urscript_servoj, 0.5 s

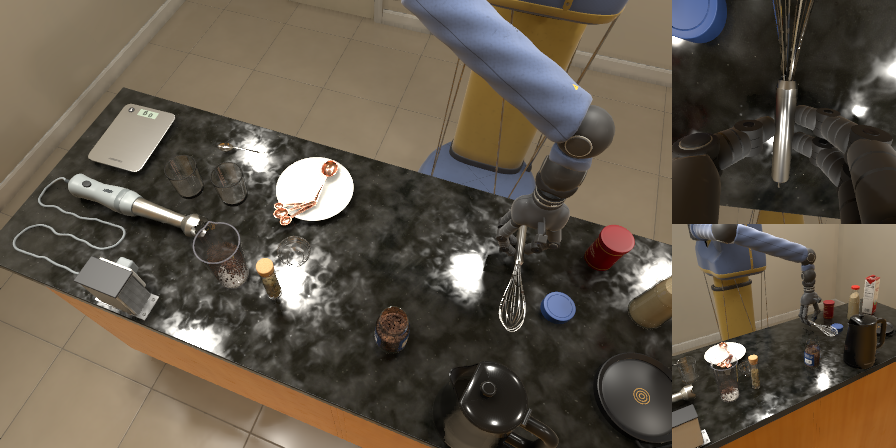R joints 96 7 -114 88 -66 3 -104, 784 111 43, 6 1 -100, 8 -100 0, 14, tips 0 -19 176, 15 18 178, -15 18 178. Torso joints 868. Camera 1410 -52 1032, -46 -22 -86, -37 93 -4
servoj([1.6826, 0.1217, -1.9839, 1.5329, -1.1567, 0.0578, -1.8096])
rq_move(232)
set_thumb([0.000, -0.019, 0.176])
set_index([0.015, 0.018, 0.178])
set_middle([-0.015, 0.018, 0.178])
set_torso([0.868])

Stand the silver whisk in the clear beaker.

servoj([1.7109, 0.1275, -1.9659, 1.5473, -1.1794, 0.0810, -1.8021])
rq_move(254)
set_thumb([0.000, 0.002, 0.167])
set_index([0.015, 0.000, 0.170])
set_middle([-0.015, 0.000, 0.171])
